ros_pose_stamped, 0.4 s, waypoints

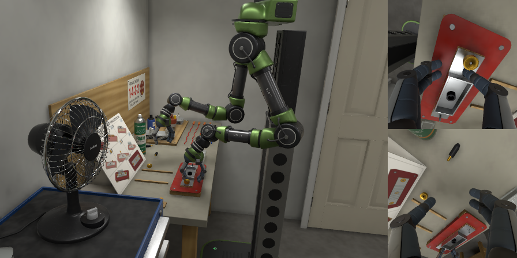R 481 -89 121, 0 0 -100, -71 -71 0, 64, tips 0 -41 145, 12 40 147, -12 40 147. L 277 192 50, 0 0 -100, 97 26 0, 39, tips 0 28 145, 12 -28 147, -12 -28 147. Base. Camera 139 1495 700, 10 -95 -30, -99 -12 4
right_pose: {position: {x: 0.4812, y: -0.0892, z: 0.1205}, orientation: {x: -0.924, y: 0.383, z: 0.002, w: 0.002}}
right_gripper: {position: 0.0645}
right_thumb: {thumb_x: 0.0000, thumb_y: -0.0415, thumb_z: 0.1455}
right_index: {index_x: 0.0115, index_y: 0.0400, index_z: 0.1467}
right_middle: {middle_x: -0.0115, middle_y: 0.0402, middle_z: 0.1465}
left_pose: {position: {x: 0.2766, y: 0.1917, z: 0.0503}, orientation: {x: 0.610, y: 0.793, z: 0.001, w: 0.001}}
left_gripper: {position: 0.0389}
left_thumb: {thumb_x: 0.0000, thumb_y: 0.0283, thumb_z: 0.1450}
left_index: {index_x: 0.0115, index_y: -0.0278, index_z: 0.1470}
left_middle: {middle_x: -0.0115, middle_y: -0.0278, middle_z: 0.1466}
base: {forward: 0.0000, left: 0.0000, turn_left: 0.000}

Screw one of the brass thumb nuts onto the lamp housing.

right_pose: {position: {x: 0.4810, y: -0.0890, z: 0.1207}, orientation: {x: -0.924, y: 0.383, z: 0.002, w: 0.002}}
right_gripper: {position: 0.0649}
right_thumb: {thumb_x: 0.0000, thumb_y: -0.0418, thumb_z: 0.1455}
right_index: {index_x: 0.0115, index_y: 0.0403, index_z: 0.1467}
right_middle: {middle_x: -0.0115, middle_y: 0.0406, middle_z: 0.1465}
left_pose: {position: {x: 0.2765, y: 0.1920, z: 0.0504}, orientation: {x: 0.609, y: 0.793, z: 0.001, w: 0.002}}
left_gripper: {position: 0.0394}
left_thumb: {thumb_x: 0.0000, thumb_y: 0.0289, thumb_z: 0.1454}
left_index: {index_x: 0.0115, index_y: -0.0279, index_z: 0.1469}
left_middle: {middle_x: -0.0115, middle_y: -0.0274, middle_z: 0.1465}
base: {forward: 0.0003, left: -0.0002, turn_left: -0.001}
